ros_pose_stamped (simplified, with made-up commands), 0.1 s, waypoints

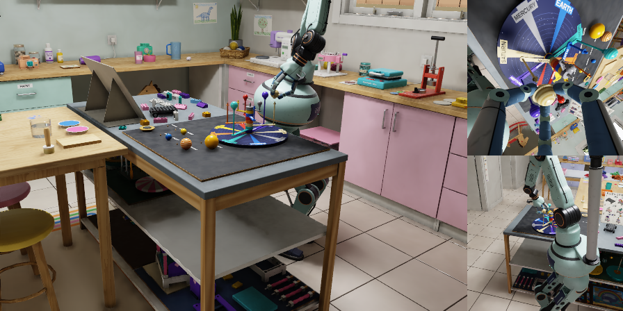R -9 -424 954, -51 -19 -84, -77 -32 55, 30, tips 0 -23 146, 20 11 146, -20 11 146. Base. Camera 638 -2156 1331, -41 85 -34, 90 44 2
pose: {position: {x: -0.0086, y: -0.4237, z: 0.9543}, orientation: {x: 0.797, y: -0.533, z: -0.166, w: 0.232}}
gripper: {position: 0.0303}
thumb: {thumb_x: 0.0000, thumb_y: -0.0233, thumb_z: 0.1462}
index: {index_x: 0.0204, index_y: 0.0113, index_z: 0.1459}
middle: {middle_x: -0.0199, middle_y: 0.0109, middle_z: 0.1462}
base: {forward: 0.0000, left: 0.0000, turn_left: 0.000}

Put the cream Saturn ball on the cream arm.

pose: {position: {x: -0.0080, y: -0.4247, z: 0.9533}, orientation: {x: 0.797, y: -0.533, z: -0.165, w: 0.230}}
gripper: {position: 0.0158}
thumb: {thumb_x: 0.0000, thumb_y: -0.0168, thumb_z: 0.1436}
index: {index_x: 0.0123, index_y: 0.0058, index_z: 0.1420}
middle: {middle_x: -0.0119, middle_y: 0.0053, middle_z: 0.1422}
base: {forward: 0.0002, left: 0.0000, turn_left: 0.000}
